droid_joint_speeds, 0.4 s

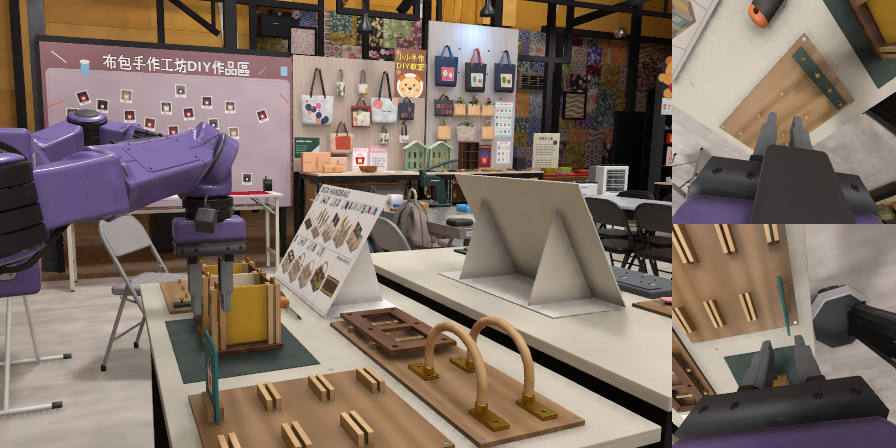R joints 127 92 61 138 -45 -118 3, 343 -314 142, 1 1 -100, -99 11 -1, 30. L joints 122 52 53 104 -47 -90 9, 503 254 118, 0 0 -100, -88 -48 0, 22. Torso joints 683. Base. Camera 143 -1082 363, 46 88 -14, 89 -46 0

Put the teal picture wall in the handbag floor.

[-0.02, 0.24, -0.06, -0.01, -0.14, -0.05, -0.19, 0.68, 0.00, 0.00, 0.00, 0.00, 0.00, 0.00, 0.00, 0.77, 0.000, 0.000, 0.000, 0.000]
